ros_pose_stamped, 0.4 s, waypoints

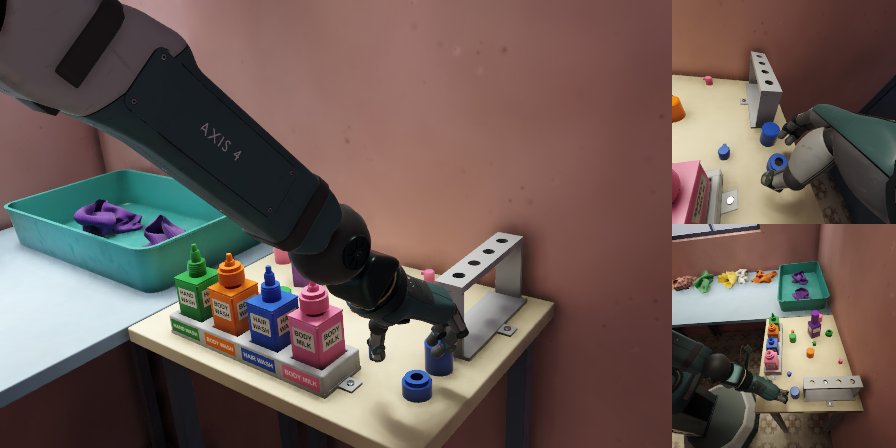R 542 -36 864, 20 34 -92, 80 -60 -5, 55, tips 15 12 125, 24 81 126, 6 81 125. Base. Camera 7 -395 1269, 71 61 -35, 63 -78 -7
pose: {position: {x: 0.5416, y: -0.0362, z: 0.8636}, orientation: {x: -0.879, y: -0.431, z: -0.170, w: 0.110}}
gripper: {position: 0.0546}
thumb: {thumb_x: 0.0151, thumb_y: 0.0116, thumb_z: 0.1246}
index: {index_x: 0.0239, index_y: 0.0813, index_z: 0.1255}
middle: {middle_x: 0.0065, middle_y: 0.0811, middle_z: 0.1251}
base: {forward: 0.0000, left: 0.0000, turn_left: 0.000}

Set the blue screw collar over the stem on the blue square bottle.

pose: {position: {x: 0.5431, y: -0.0478, z: 0.8418}, orientation: {x: -0.886, y: -0.412, z: -0.181, w: 0.110}}
gripper: {position: 0.0552}
thumb: {thumb_x: 0.0156, thumb_y: 0.0119, thumb_z: 0.1245}
index: {index_x: 0.0238, index_y: 0.0814, index_z: 0.1255}
middle: {middle_x: 0.0065, middle_y: 0.0812, middle_z: 0.1250}
base: {forward: 0.0001, left: 0.0000, turn_left: 0.000}
